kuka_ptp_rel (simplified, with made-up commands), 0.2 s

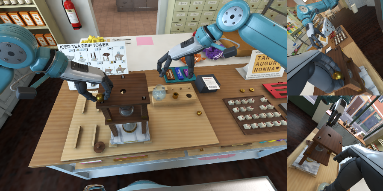R joints 78 49 -63 102 98 -73 -25, 466 -159 1122, 0 0 -100, 26 97 0, 90, tips 15 -7 124, 23 96 127, 7 100 125. L joints 58 42 -41 123 83 -83 -7, 388 110 1117, 1 -3 -100, -27 96 -3, 19, tips 16 -29 124, 23 -63 125, 6 -64 125. Torso joints 389. Base. Camera 118 -7 1440, 63 -6 -78, -10 -100 0

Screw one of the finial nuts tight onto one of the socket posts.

R: GRIP(90.3)
L: PTP_REL {A1 -0.40, A2 0.07, A3 -0.13, A4 0.00, A5 -0.30, A6 0.29, A7 -0.24}
L: GRIP(4.3)
